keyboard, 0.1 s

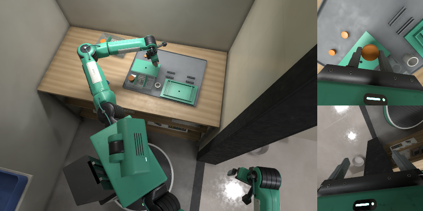R 363 922 25, 0 100 0, -90 0 44, 110. L -38 1128 807, 12 99 4, 26 1 -97, 43. Base. Camera 2014, -1 92 39, 100 1 0

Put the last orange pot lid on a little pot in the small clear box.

L> a2 r4 s22 e2 l1 x10
